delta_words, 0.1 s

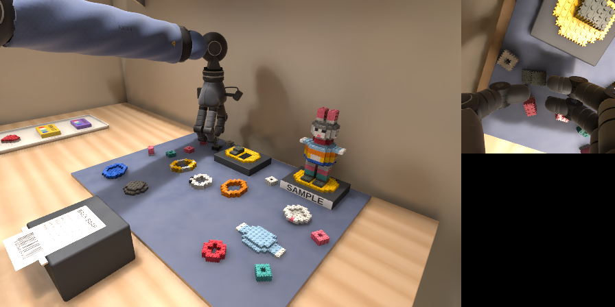R -46 313 761, 0 100 -1, -36 -1 -93, 20, tips 0 -22 159, 15 20 160, -15 21 160. Base. Camera 356, 1 43 90, 100 -2 0

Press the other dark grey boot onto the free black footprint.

R down 6 tipaway 0 close 1t500500500i500500500m500500500 B500500500
